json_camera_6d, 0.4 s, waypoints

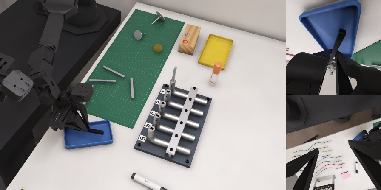R -334 30 807, -10 67 74, 41 -65 65, 66. L -164 95 1059, 53 68 51, 25 -70 67, 8. Camera 899, 7 -67 -74
{"right": {"position": [-0.334, 0.030, 0.807], "rotation": [-0.908, -0.365, 0.206, 0.406, -0.646, 0.646], "gripper": 0.066}, "left": {"position": [-0.164, 0.095, 1.059], "rotation": [-0.808, 0.233, 0.541, 0.249, -0.697, 0.672], "gripper": 0.008}}

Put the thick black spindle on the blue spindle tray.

{"right": {"position": [-0.334, 0.030, 0.808], "rotation": [-0.907, -0.366, 0.208, 0.408, -0.642, 0.649], "gripper": 0.066}, "left": {"position": [-0.162, 0.106, 1.079], "rotation": [-0.847, 0.187, 0.497, 0.238, -0.703, 0.670], "gripper": 0.000}}
